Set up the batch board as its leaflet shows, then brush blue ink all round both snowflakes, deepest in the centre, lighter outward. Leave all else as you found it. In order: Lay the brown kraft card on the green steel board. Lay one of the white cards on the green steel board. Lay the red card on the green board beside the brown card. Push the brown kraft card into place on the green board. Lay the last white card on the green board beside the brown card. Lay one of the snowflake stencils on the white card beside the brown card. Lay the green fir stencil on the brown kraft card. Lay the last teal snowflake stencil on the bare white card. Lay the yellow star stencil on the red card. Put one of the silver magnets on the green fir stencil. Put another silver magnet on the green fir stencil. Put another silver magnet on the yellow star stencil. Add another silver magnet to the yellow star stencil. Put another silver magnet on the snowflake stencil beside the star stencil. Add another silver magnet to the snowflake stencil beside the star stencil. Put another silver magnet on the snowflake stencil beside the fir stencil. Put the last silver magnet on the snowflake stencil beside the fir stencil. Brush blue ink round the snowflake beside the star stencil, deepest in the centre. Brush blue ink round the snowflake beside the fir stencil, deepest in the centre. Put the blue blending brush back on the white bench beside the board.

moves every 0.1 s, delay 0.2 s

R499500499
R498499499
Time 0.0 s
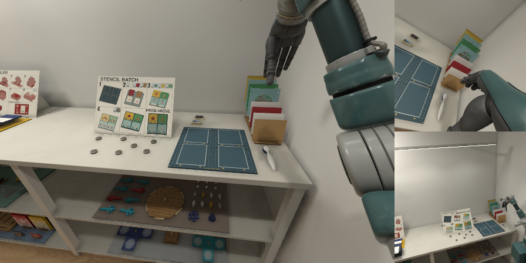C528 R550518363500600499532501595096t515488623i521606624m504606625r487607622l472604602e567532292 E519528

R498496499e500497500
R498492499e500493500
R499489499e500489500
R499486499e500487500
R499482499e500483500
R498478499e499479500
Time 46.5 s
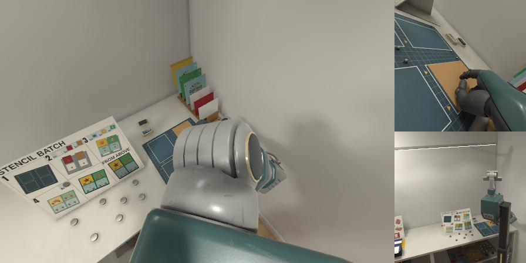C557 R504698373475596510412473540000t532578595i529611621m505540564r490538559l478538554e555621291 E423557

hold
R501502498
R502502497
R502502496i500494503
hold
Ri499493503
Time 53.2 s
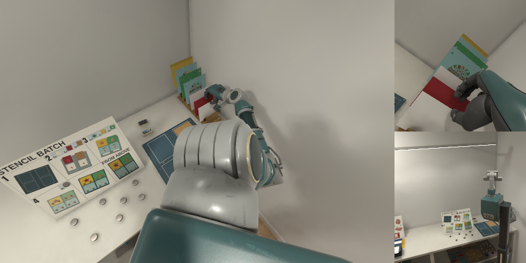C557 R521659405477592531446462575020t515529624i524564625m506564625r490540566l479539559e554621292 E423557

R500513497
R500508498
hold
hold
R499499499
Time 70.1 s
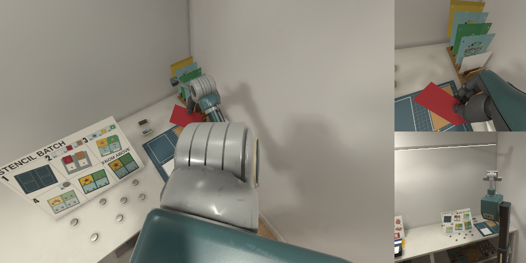C557 R493643370469593479519528594000t515541624i524551625m506552624r490542556l478541551e539629291 E423557

R454532477480518503500e473505503
R452540482482517503500e480503505
R452545486484516503500e481502506
R461544490485515502500e484501506
R475542493485515502500e482502503
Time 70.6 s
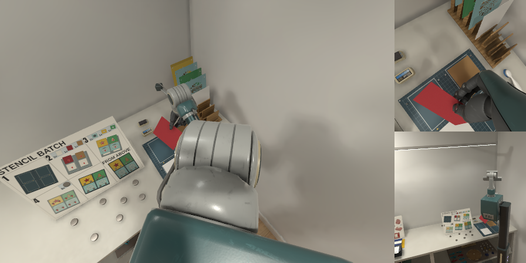C557 R472658358454580462544557569000t515541624i524551625m506552624r490542556l478541551e525633292 E423557

R489535496487514502500e487501502
R497527497489512502500e496500504
R501516499493508502500e503498506
hold
hold
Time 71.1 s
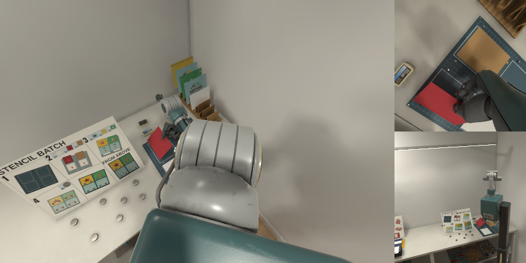C557 R462675356442569457555572542000t515541624i524551625m506552624r490542556l478541551e518634294 E423557

R500499499
Rm500494497r500501500l500501500
hold
hold
R501500499
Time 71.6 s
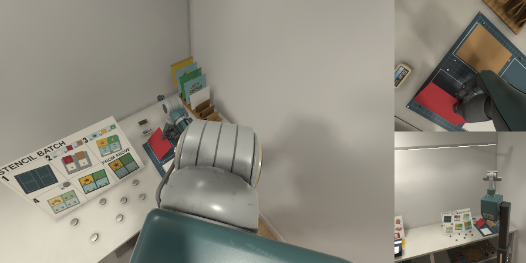C557 R462676356441568457555573540000t515541624i524551625m506552624r490543556l478542551e519633295 E423557

R502500500
hold
hold
hold
R499501495498499499500
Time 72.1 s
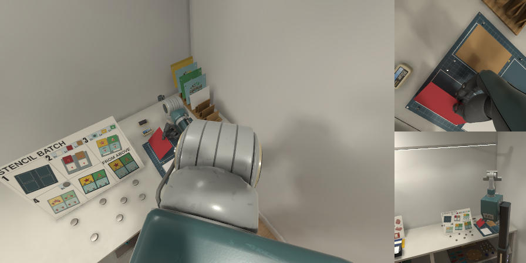C557 R462677356441568457555573540000t515541624i524551625m506552624r490543556l478542551e519633295 E423557

R497503492497497498500
R498508494
R500513498499499499500
R505516502
R507516504
R509517505
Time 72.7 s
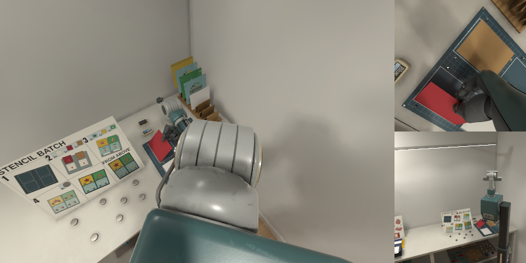C557 R462679354444568453555573540000t515541624i524551625m506552624r490543556l478542551e519633295 E423557

R507516503
R505510502
hold
R501500499
hold
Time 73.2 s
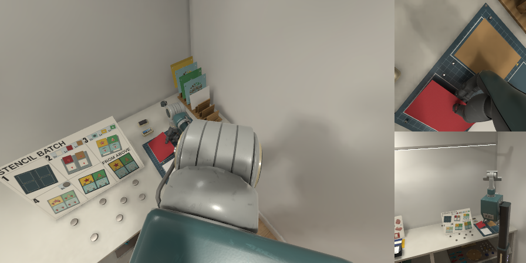C557 R465688356444568453556573539000t515540624i524552625m506552625r490543556l478542551e519633296 E423557

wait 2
Rt502509497i499496499m499494497
Rt501503499i500499500m500498499
Rt500499500i500501500m500501500
Rt500499500
Rt500498500i500502500m500502500
Rt500498500i500502500m500502500
Rt500494500i500506500m500506500r500499501l500499501
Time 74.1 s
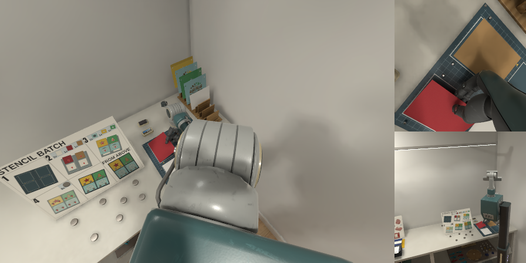C557 R465688356444568453556573539001t515538625i524554626m506554625r490543556l478542551e519633296 E423557

Ri500506500r500500503l500500503
Rr500499504l500499504
Rt500499500r500497505l501497504
R501499500r500498506l501498505
R505497503
R510495507r500501503
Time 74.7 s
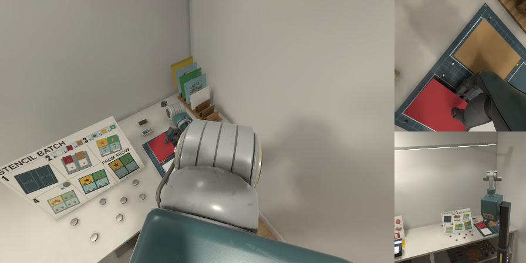C557 R465688356444568453556573539013t515533625i524560626m506560625r490541560l478540555e519633296 E423557

R512492508r500500502l500500502
R511491506
R506493503
hold
R500499499
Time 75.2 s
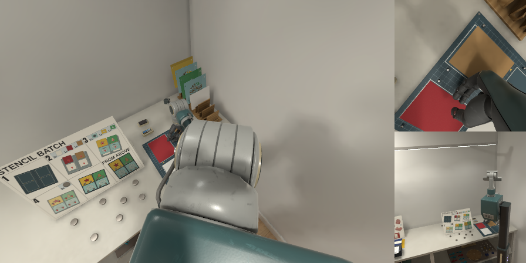C557 R469685360444568453556573539013t515533625i524561626m506560625r490540566l478539560e521632298 E423557

hold
hold
R501487499
R500476499
R500472499
R500477498
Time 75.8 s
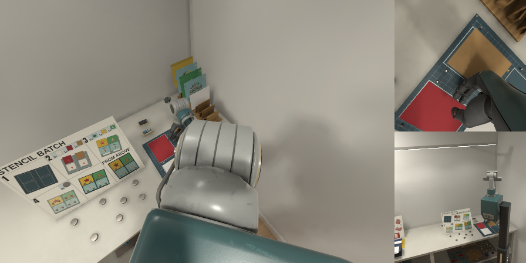C557 R470683360444568453556573539013t515533625i524561626m506560625r490540566l478539560e522632298 E423557

R500485499
R500494499
hold
hold
hold
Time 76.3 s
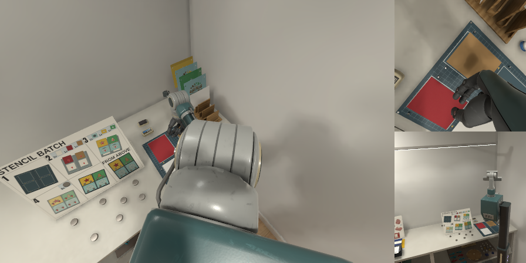C557 R469674360444568453556573539013t515533625i524561626m506560625r490540566l478539560e522632299 E423557

hold
Rt514506499i500508501m500506502r500500501
Rt538521491i503543498m500522505r499500517l500499504
Rt548539477i503563487m500563498r496527548l497508529
Rt535551462i502566472m498575484r493578546l487543544
Rt504553457i499539477m498559478r493598515l481574526
Rt492533471i499518486m498533477r496576484l482571498
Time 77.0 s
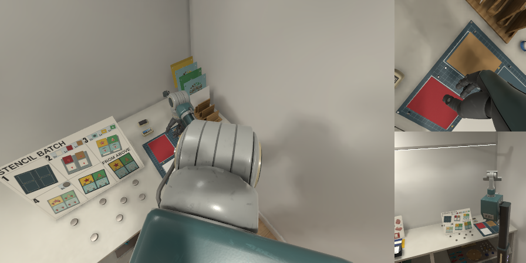C557 R469674360444568453556573539022t542544621i526587627m507575630r490539577l479538563e522632299 E423557

Rt493512489i500507494m499510492r500525488l492535488
Rt498499502i501499501m500494504r501503497l498509494
Rt496492511i502488510m500450522r502472515l500495503
Rt487486516i502480516m500404500r505422507l508459512
Rt477482515i501475517m501405453r506404467l518426489
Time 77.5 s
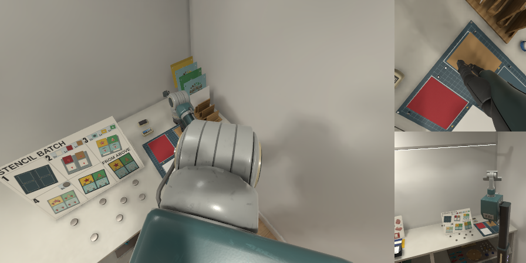C557 R469674360444568453556573539030t561600576i527641600m504647609r483637606l458614593e522632299 E423557

Rt478485511i501481511m502445440r505433442l518433459
Rt485493502i500489505m501487458r502477451l516468452
Ri500495502l505496471
Rt499498499m500500495r500500496l499501491
R501500499501500499500t500498500i500499500r500501496l500500497
